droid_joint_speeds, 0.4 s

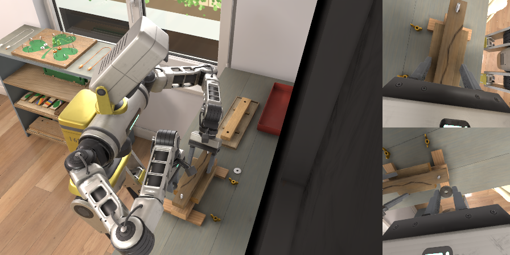R joints 97 41 -78 136 -77 97 105, 280 -113 191, 3 2 -100, -15 -99 -3, 29. L joints 67 48 -72 126 -89 70 -26, 326 50 109, -9 -52 -85, -99 16 0, 69. Torso joints 391. Base. Camera 532 -759 1115, -20 69 -69, 96 28 0

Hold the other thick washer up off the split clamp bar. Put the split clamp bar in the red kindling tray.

[0.00, 0.00, 0.00, 0.00, 0.00, 0.00, 0.00, 1.00, -0.06, 0.01, -0.04, -0.02, -0.07, -0.05, -0.04, 0.42, 0.000, 0.000, 0.000, 0.000]
